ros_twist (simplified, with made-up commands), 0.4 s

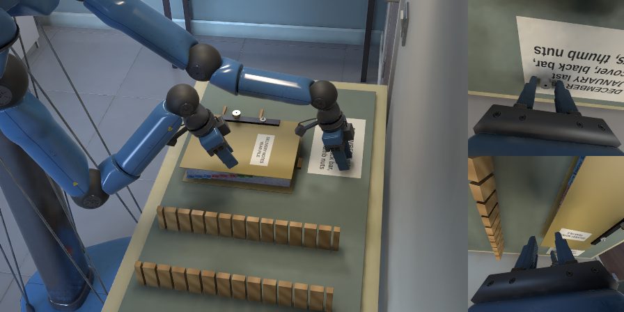R 479 2 159, 37 20 -91, -47 88 0, 36. L 760 169 31, 31 -2 -95, 7 100 0, 38. Base. Camera 792 -1097 1214, -19 71 -68, 98 21 -6

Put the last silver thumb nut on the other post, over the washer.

right_twist: {linear: {x: 0.000, y: 0.000, z: 0.000}, angular: {x: 0.00, y: 0.00, z: 0.00}}
right_gripper: {position: 0.036}
left_twist: {linear: {x: 0.000, y: -0.001, z: -0.005}, angular: {x: 0.00, y: 0.00, z: 0.00}}
left_gripper: {position: 0.000}
cmd_vel: {linear: {x: 0.000, y: 0.000}, angular: {z: 0.000}}
